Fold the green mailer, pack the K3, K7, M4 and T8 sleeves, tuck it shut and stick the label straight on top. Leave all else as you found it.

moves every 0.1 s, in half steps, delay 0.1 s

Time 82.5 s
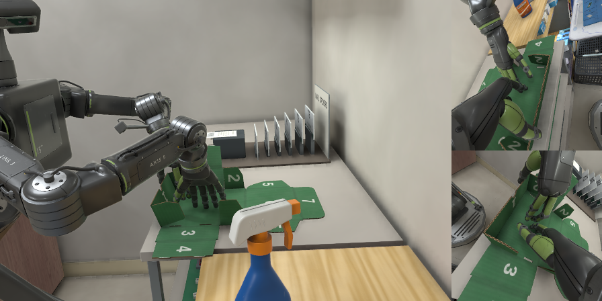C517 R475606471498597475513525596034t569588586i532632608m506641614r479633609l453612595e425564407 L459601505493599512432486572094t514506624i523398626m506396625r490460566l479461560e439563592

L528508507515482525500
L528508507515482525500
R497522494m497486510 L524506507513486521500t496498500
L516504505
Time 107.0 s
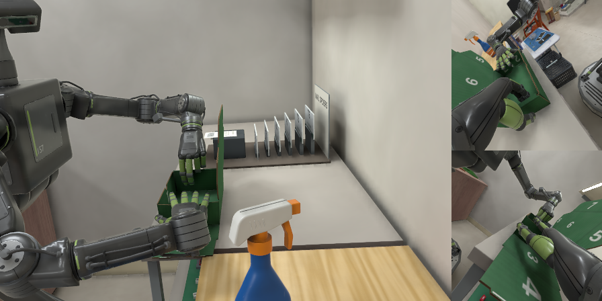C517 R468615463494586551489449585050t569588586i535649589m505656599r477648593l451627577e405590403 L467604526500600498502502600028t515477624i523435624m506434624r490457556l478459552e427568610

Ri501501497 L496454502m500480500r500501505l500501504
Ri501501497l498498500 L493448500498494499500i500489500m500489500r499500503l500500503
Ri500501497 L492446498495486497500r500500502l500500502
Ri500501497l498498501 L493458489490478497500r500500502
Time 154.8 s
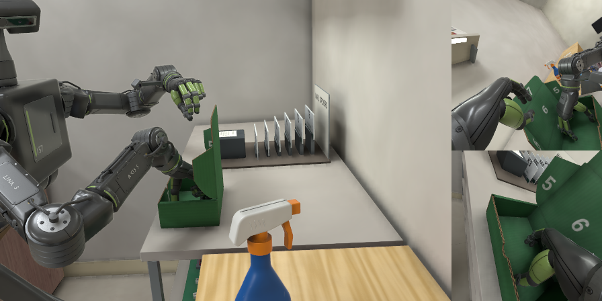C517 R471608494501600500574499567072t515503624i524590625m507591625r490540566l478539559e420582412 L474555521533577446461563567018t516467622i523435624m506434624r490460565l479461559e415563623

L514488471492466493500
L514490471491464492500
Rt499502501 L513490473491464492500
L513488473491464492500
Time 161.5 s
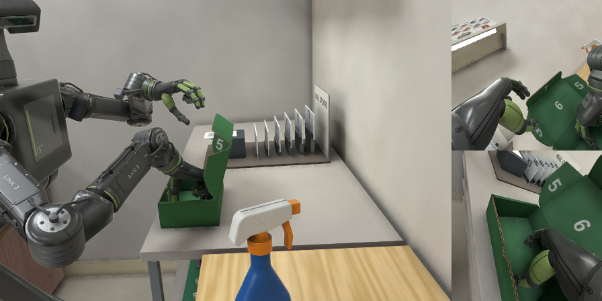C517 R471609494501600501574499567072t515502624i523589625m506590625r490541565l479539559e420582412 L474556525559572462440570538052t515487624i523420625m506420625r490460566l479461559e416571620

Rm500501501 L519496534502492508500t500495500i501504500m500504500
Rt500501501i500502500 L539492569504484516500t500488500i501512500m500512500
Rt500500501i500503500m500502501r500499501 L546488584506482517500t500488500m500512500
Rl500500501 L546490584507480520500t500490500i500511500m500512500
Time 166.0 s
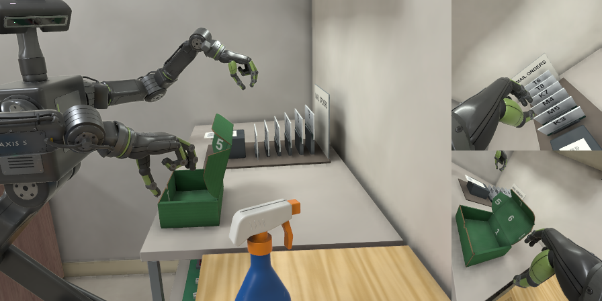C517 R467572449530592524572462557076t515501624i524592625m507592626r490540566l479539560e367533391 L515551607525597498403525503014t515468625i524438625m506439625r490460566l478461559e425551641

hold
hold
hold
hold
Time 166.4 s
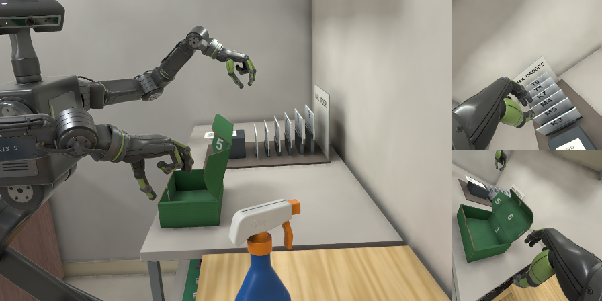C517 R466573447530592525572461557076t515501624i524592625m507592626r490540566l479539560e366533390 L514550605525597499403525503014t515468625i524438625m506439625r490460566l478461559e424551640

hold
R497498498500500500500
hold
hold
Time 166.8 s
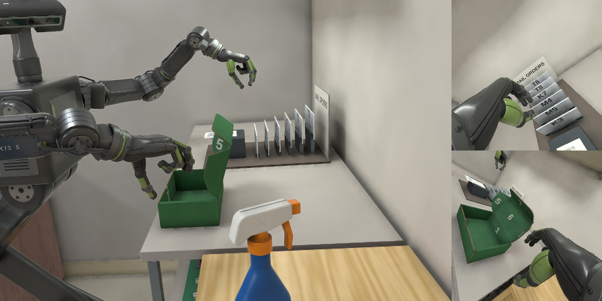C517 R466573447530592524572461557076t515501624i524592625m507592626r490540566l479539560e366533391 L514550605525597499403525503014t515468625i524438625m506439625r490460566l478461559e424551641

Le491484508
Le485470514
Le485468514
Re502498501 Le487472511
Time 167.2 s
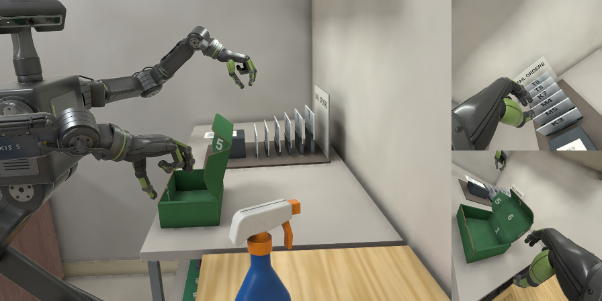C517 R466573447530592524572461557076t515501624i524592625m507592626r490540566l479539560e367533390 L515550605526597499403526503014t515468625i524438625m506439625r490460566l478461559e423548642

Le489470507
hold
hold
hold
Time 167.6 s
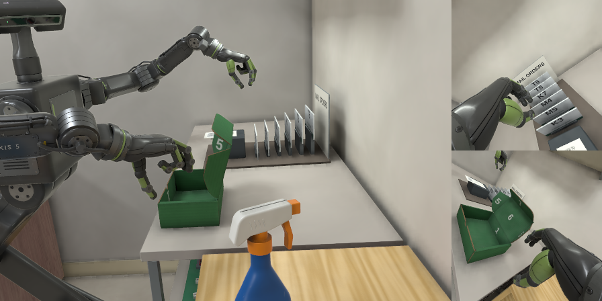C517 R466573447530592525572461557076t515501624i524592625m507592626r490540566l479539560e367532391 L514550605525597499403525503014t515468625i524438625m506439625r490460566l478461559e421543644

hold
L505542496500500493500
L514584492500500488500e479532516
L515602490500498488500e479534513
L513596494499498490500
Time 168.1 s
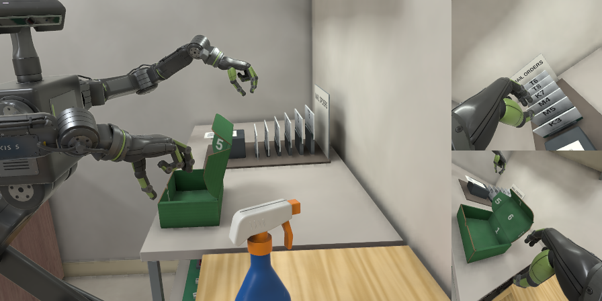C517 R466573447530592525572461557076t515501624i524592625m507592626r490540566l479539560e367533391 L516556605528596499404528503014t515468625i524438625m506439625r490460566l478461559e418546645

L512590495500500493500
L510586499
L505566499
L503544499
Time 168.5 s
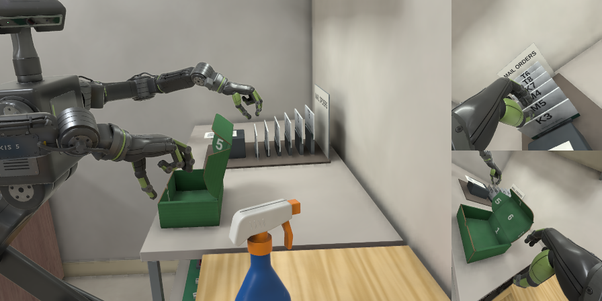C517 R466573447530592524572461557076t515501624i524592625m507592626r490540566l479539560e366532391 L519579604534594499406534503014t515468625i524438625m506439625r490460566l478461559e416553646

L502520501
hold
hold
hold
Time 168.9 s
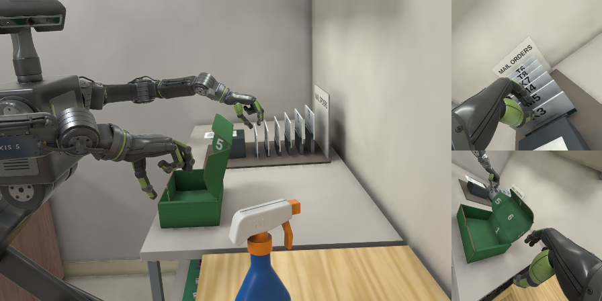C517 R466573447530592524572461557076t515501624i524592625m507592626r490540566l479539560e367532391 L520585604534594499406534503014t515468625i524438625m506439625r490460566l478461559e416555646

L500508500
L500520500500502500500
L500526500
L499524502
L500522500
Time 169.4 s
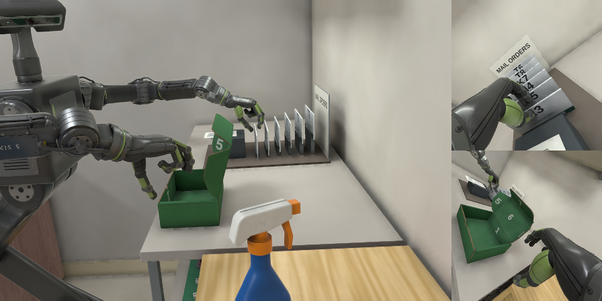C517 R466573447530592524572461557076t515501624i524592625m507592626r490540566l479539560e367532391 L520589603534594499406534503014t515468625i524438625m506439625r490460566l478461559e416557646

L500520500
L498512499
L497504501
hold
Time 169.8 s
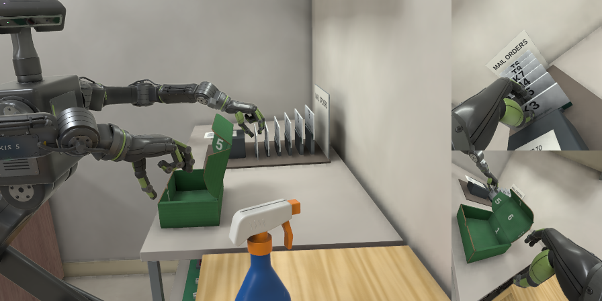C517 R466573447530592524572461557076t515501624i524592625m507592626r490540566l479539560e367532391 L520593603534594499406534503014t515468625i524438625m506439625r490460566l478461559e416558646

hold
Lt500494500i500505500m500505500
hold
Lt500494500i500505500m500506500
Lt500494500i500505500m500505500
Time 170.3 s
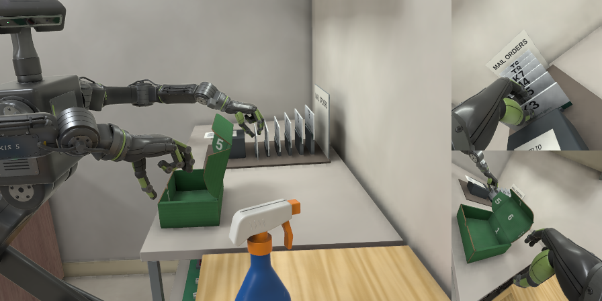C517 R466573447530592524572461557076t515501624i524592625m507592626r490540566l479539560e367532391 L520593604534594499406534504007t515464625i524442625m506442626r490460566l478461559e416558646

Lt500495500i500505500m500506500
Lt500497499i500503500m500502499
Lt501492497i499503498m500503497r500500499
Lt502486494i498505497m500505496r500500497l501500497
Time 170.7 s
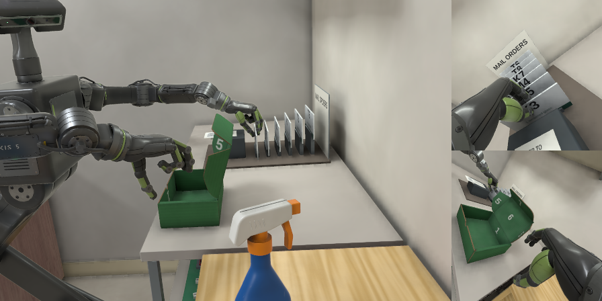C517 R466573447530592524572461557076t515501624i524592625m507592626r490540566l479539560e367532391 L520593604534594499406534503002t515462626i524445626m506446627r490460566l478461559e416558646

Lt502483493i498506497m500507496
Lt502484494r500500497
Lt502485495r500500497l501499498
Li499507497l501499498
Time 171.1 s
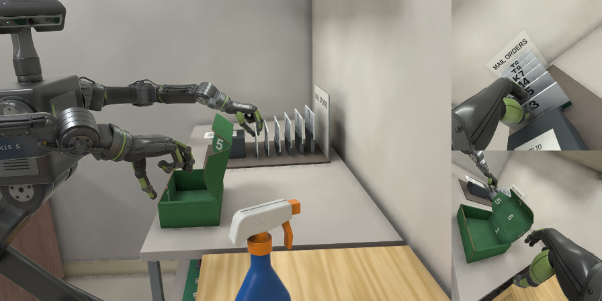C517 R466573447530592524572461557076t515501624i524592625m507592626r490540566l479539560e367532391 L520593604534594499406534503000t515460624i524445625m507445625r490460563l479461557e416558646

Lr500500497l500499498
L500492500
L500470500i498507498r500499497l500500498
L498444499
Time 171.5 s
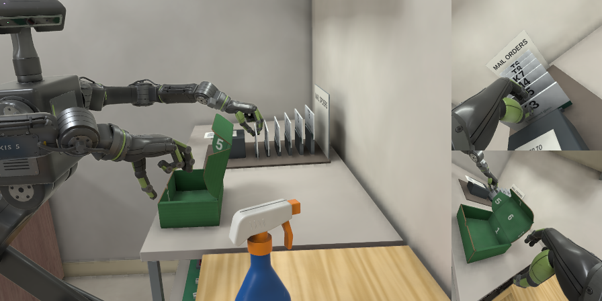C517 R466573447530592524572461557076t515501624i524592625m507592626r490540566l479539560e367532391 L520592604534594499406534503000t515460624i524445625m507445625r490460559l478460554e416558646

L496426500r500499498l500499498e503472502
L493420496e503470502
L482414487e504470500
L470414476501500503500r500499499l500499499
